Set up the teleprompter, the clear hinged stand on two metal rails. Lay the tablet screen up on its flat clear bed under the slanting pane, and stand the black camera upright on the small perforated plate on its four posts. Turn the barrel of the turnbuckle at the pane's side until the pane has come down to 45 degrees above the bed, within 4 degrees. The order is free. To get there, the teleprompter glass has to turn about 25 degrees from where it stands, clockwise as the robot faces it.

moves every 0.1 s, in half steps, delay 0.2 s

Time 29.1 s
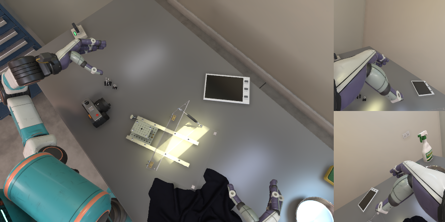C568 R542655254491538592599500510093t515490622i521603619m504605623r487605619l472601598e513696149 L430647357584554499499500400093t515510622i521397619m504395623r487394619l472399598e331679345

hold
Lt507496501i500497499m500499500
Lt534477501i501491496m500490498r500496499
Lt556447489i503477487m500481494r498486493l497496497
Lt552422469i505470479m500465482r497476485l494491493
Lt516413455i504474478m501469481r496470477l491485487
Lt488435462i503485485r497478480l492485485
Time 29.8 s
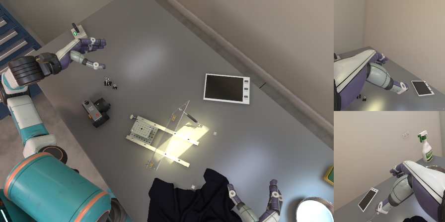C568 R542655254491538592599500510093t515490622i521603619m504605623r487605619l472601598e513696149 L430647357584554499499500400089t548489623i522386615m504386621r487389617l471398598e331679345

Lt477464479i501497497m500490491r498493493l495494493
Lt485488495i499506506r499498498l498498498
Lt493505504i493527521m499517512r500507507l499502502
Lt492521511i491556527m499567522r502545522l500515511
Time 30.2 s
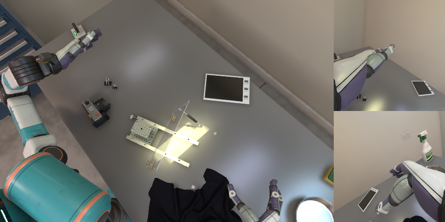C568 R542655254491538592599500510093t515490622i521603619m504605623r487605619l472601598e513696149 L430646357584554499499500400029t564402577i527361594m505354602r483361596l462381584e331679345

Lt483535510i493575518m501596502r506589508l509556516
Lt472543501i498559506m503588472r508594476l517577496
Lt473537494i500532498m502549466l516566476
Lt482523494i500509498l515533471
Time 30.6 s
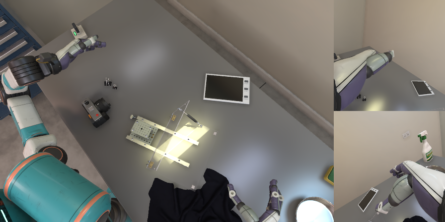C568 R542655254491538592599500510093t515490622i521603619m504605623r487605619l472601598e513696149 L430647357584554499499500400000t553411585i518400620m503394622r484387614l461391592e331679345

Lt492510496i500503499m501504492r501505491
Lt496502498i500503499r500503493l502502493
Lt497502498i501505499m500501498r500502495
L502500501500502500500t498502499
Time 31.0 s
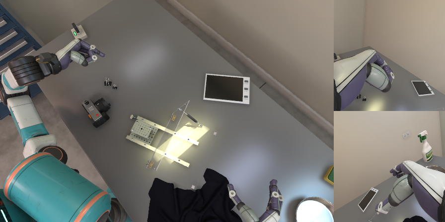C568 R542655254491538592599500510093t515490622i521603619m504605623r487605619l472601598e513696149 L430647357584554499499500400000t524453582i517445621m506463589r491466584l480467575e331679345

L505504503497504501500
L511508505496508502500i500501500e506504506
R498498499 L516510505496510502500e511510509
L521512508495512501500e513514510
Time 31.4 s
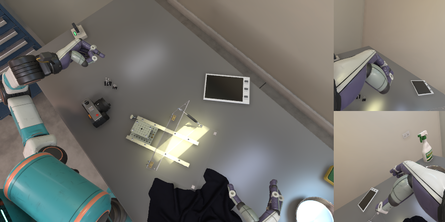C568 R542655254491538592599500510093t515490622i521603619m504605623r487605619l472601598e513696149 L431647357584554497497499400000t522455580i518450619m506464587r491469578l480468571e332679345

L527514509495516501500e519512511
L531516510495518501500
L537518509495520501500
R500500500 L542520507495524501500e526518516
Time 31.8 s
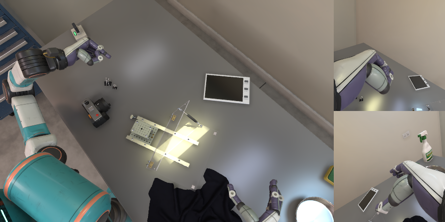C568 R542655254491538592599500510093t515490622i521603619m504605623r487605619l472601598e512696149 L436650358582555487487495401000t522455580i518450619m506464587r491469578l480468571e335681347

L550522507496526500500e530518516
L555524506496526500500e536514517
L562524503496528500500e536510517
L566526500498530499500e545508518
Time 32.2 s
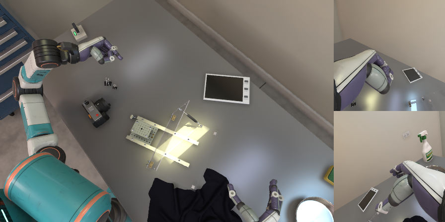C568 R542655254491538592599500510093t515490622i521603619m504605623r487605619l472601598e513696149 L445655360578555470470491405000t522455580i518450619m506464587r491469578l480468571e341685351

L570526496501530498500e550508519
L576528495501530498500e548500518
L580528492501528498500e549492516
L582528489504528498500e556490516
